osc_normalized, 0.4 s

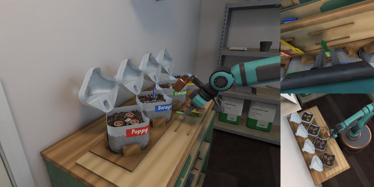R 535 184 65, 54 19 -82, -33 95 0, 22. Camera 124 787 436, 73 -59 -36, -64 -77 -2

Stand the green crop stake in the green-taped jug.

[0.199, -0.418, 0.320, 0.000, 0.000, 0.000, 0.65]
